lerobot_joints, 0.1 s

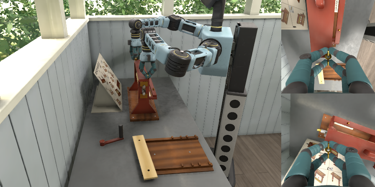R joints 106 9 -101 62 -72 90 100, 552 -30 264, 0 1 -100, -65 76 0, 0, tips 19 -6 130, 19 8 130, -19 7 130, -19 -7 130. L joints 96 70 -80 124 -80 102 -100, 386 258 263, 0 0 -100, -91 -42 0, 0, tips 19 7 130, 19 -6 130, -19 -7 131, -19 7 131. Torso joints 674. Base. Camera 78 1365 705, 27 -86 -44, -95 -30 0
{"right_j1.pos": 106.4, "right_j2.pos": 9.4, "right_j3.pos": -100.9, "right_j4.pos": 62.1, "right_j5.pos": -72.0, "right_j6.pos": 90.0, "right_j7.pos": 100.3, "right_grip.pos": 0, "right_thumb_x.pos": 18.6, "right_thumb_y.pos": -5.7, "right_thumb_z.pos": 129.8, "right_index_x.pos": 18.6, "right_index_y.pos": 7.7, "right_index_z.pos": 129.9, "right_middle_x.pos": -18.6, "right_middle_y.pos": 6.8, "right_middle_z.pos": 130.3, "right_ring_x.pos": -18.6, "right_ring_y.pos": -6.6, "right_ring_z.pos": 130.4, "left_j1.pos": 96.1, "left_j2.pos": 69.8, "left_j3.pos": -80.4, "left_j4.pos": 124.0, "left_j5.pos": -79.8, "left_j6.pos": 101.6, "left_j7.pos": -99.8, "left_grip.pos": 0, "left_thumb_x.pos": 18.6, "left_thumb_y.pos": 7.0, "left_thumb_z.pos": 129.7, "left_index_x.pos": 18.6, "left_index_y.pos": -6.5, "left_index_z.pos": 130.1, "left_middle_x.pos": -18.6, "left_middle_y.pos": -6.5, "left_middle_z.pos": 130.6, "left_ring_x.pos": -18.6, "left_ring_y.pos": 6.7, "left_ring_z.pos": 130.6, "t1.pos": 674.3, "forward.pos": 0.0, "left.pos": 0.0, "turn_left.pos": 0.0}

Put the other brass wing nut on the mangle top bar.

{"right_j1.pos": 107.7, "right_j2.pos": 9.5, "right_j3.pos": -103.2, "right_j4.pos": 62.5, "right_j5.pos": -69.9, "right_j6.pos": 89.0, "right_j7.pos": 135.5, "right_grip.pos": 0, "right_thumb_x.pos": 18.7, "right_thumb_y.pos": 19.7, "right_thumb_z.pos": 113.5, "right_index_x.pos": 18.6, "right_index_y.pos": -31.8, "right_index_z.pos": 96.1, "right_middle_x.pos": -18.6, "right_middle_y.pos": -32.4, "right_middle_z.pos": 95.9, "right_ring_x.pos": -18.6, "right_ring_y.pos": 32.9, "right_ring_z.pos": 96.2, "left_j1.pos": 94.1, "left_j2.pos": 70.1, "left_j3.pos": -78.4, "left_j4.pos": 124.3, "left_j5.pos": -80.2, "left_j6.pos": 101.9, "left_j7.pos": -134.7, "left_grip.pos": 0, "left_thumb_x.pos": 18.5, "left_thumb_y.pos": -16.2, "left_thumb_z.pos": 115.6, "left_index_x.pos": 18.6, "left_index_y.pos": 32.4, "left_index_z.pos": 96.9, "left_middle_x.pos": -18.6, "left_middle_y.pos": 33.5, "left_middle_z.pos": 92.6, "left_ring_x.pos": -18.6, "left_ring_y.pos": -33.8, "left_ring_z.pos": 94.2, "t1.pos": 674.1, "forward.pos": 0.0, "left.pos": 0.1, "turn_left.pos": 0.0}
